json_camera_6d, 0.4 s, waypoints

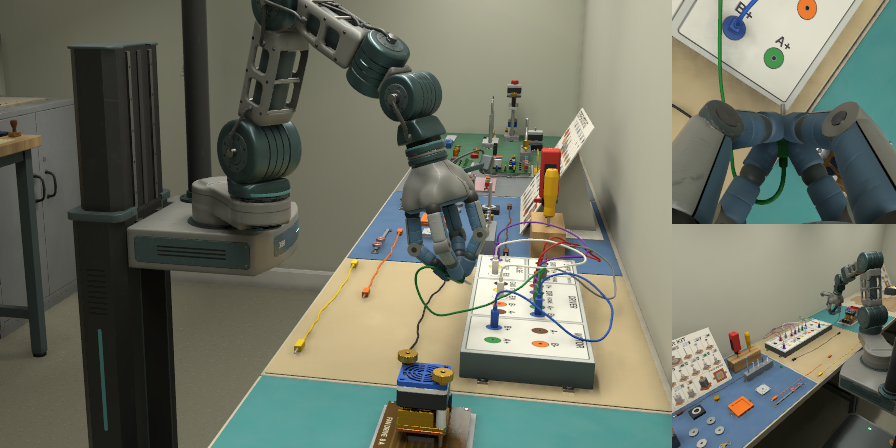R 180 64 1259, 27 96 4, -35 14 -93, 6, tips 0 -9 156, 8 0 156, 0 16 155, -18 0 156. Base. Camera 525, 1 -97 -24
{"arm": {"position": [0.180, 0.064, 1.259], "rotation": [0.899, -0.237, -0.370, -0.345, 0.138, -0.928], "gripper": 0.006, "thumb": [0.000, -0.009, 0.156], "index": [0.008, 0.000, 0.156], "middle": [0.000, 0.016, 0.155], "ring": [-0.018, 0.000, 0.156]}, "base": [0.000, 0.000, 0.000]}

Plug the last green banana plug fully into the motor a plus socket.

{"arm": {"position": [0.187, 0.064, 1.263], "rotation": [0.954, -0.292, -0.073, -0.056, 0.067, -0.996], "gripper": 0.000, "thumb": [0.000, 0.008, 0.145], "index": [-0.018, 0.000, 0.137], "middle": [0.000, -0.007, 0.140], "ring": [0.009, 0.000, 0.139]}, "base": [0.000, 0.000, 0.000]}
